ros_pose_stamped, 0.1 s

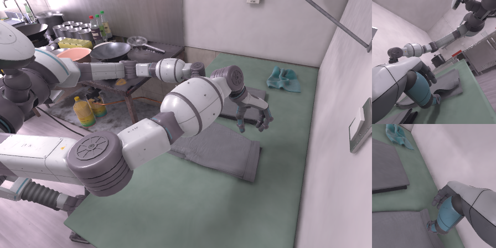R 999 3 125, 4 -17 -98, 97 22 0, 50, tips 21 23 153, 30 93 154, 6 93 154. L 733 248 41, -12 -68 -72, 12 71 -69, 36, tips 21 -30 153, 30 -86 154, 6 -86 155. Base. Camera 785 -590 697, -6 73 -68, 100 3 -5
right_pose: {position: {x: 0.9988, y: 0.0034, z: 0.1250}, orientation: {x: 0.620, y: 0.780, z: -0.056, w: 0.068}}
right_gripper: {position: 0.0499}
right_thumb: {thumb_x: 0.0208, thumb_y: 0.0226, thumb_z: 0.1531}
right_index: {index_x: 0.0298, index_y: 0.0929, index_z: 0.1544}
right_middle: {middle_x: 0.0058, middle_y: 0.0929, middle_z: 0.1545}
left_pose: {position: {x: 0.7329, y: 0.2480, z: 0.0410}, orientation: {x: -0.082, y: -0.924, z: 0.373, w: 0.035}}
left_gripper: {position: 0.0357}
left_thumb: {thumb_x: 0.0214, thumb_y: -0.0301, thumb_z: 0.1531}
left_index: {index_x: 0.0298, index_y: -0.0861, index_z: 0.1543}
left_middle: {middle_x: 0.0059, middle_y: -0.0862, middle_z: 0.1545}
base: {forward: 0.0000, left: 0.0000, turn_left: 0.000}

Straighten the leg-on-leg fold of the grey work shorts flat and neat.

right_pose: {position: {x: 0.9990, y: 0.0033, z: 0.1247}, orientation: {x: 0.620, y: 0.780, z: -0.056, w: 0.068}}
right_gripper: {position: 0.0503}
right_thumb: {thumb_x: 0.0209, thumb_y: 0.0223, thumb_z: 0.1531}
right_index: {index_x: 0.0298, index_y: 0.0930, index_z: 0.1544}
right_middle: {middle_x: 0.0059, middle_y: 0.0930, middle_z: 0.1544}
left_pose: {position: {x: 0.7287, y: 0.2380, z: 0.0412}, orientation: {x: -0.082, y: -0.923, z: 0.373, w: 0.034}}
left_gripper: {position: 0.0362}
left_thumb: {thumb_x: 0.0212, thumb_y: -0.0298, thumb_z: 0.1531}
left_index: {index_x: 0.0298, index_y: -0.0859, index_z: 0.1542}
left_middle: {middle_x: 0.0059, middle_y: -0.0866, middle_z: 0.1545}
